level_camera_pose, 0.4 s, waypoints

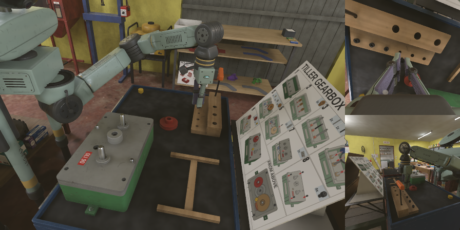R 123 404 663, 0 100 0, 11 0 -99, 9. Base. Camera 480, 3 58 81, 100 -6 0
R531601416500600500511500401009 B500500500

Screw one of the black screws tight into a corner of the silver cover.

R523596409500600500578500437000
